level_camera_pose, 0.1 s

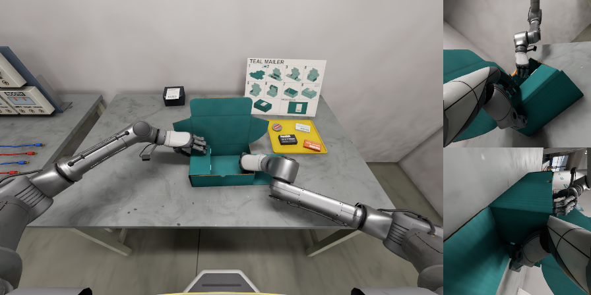R 119 643 485, 6 63 77, -100 5 3, 0, tips 17 36 121, 21 50 120, 7 49 68, -11 47 60. L -111 583 471, 39 90 19, -92 39 4, 60, tips 12 -13 134, 25 -91 135, 6 -88 135, -11 -89 131. Base. Head 0 49. Camera 670, 0 76 65, 100 0 0
R530661371506563577400505503000t500500500i500500500m500500500r500500500 L472646368539590519408539504060t500500500i500500500m500500500r500500500 B500500500 E500500

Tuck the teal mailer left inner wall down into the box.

R530661372506562578400505504000t502521492i503487491m500499500r500500501 L473649368529591531404529505053t501496500i500504500m500505500r500505500
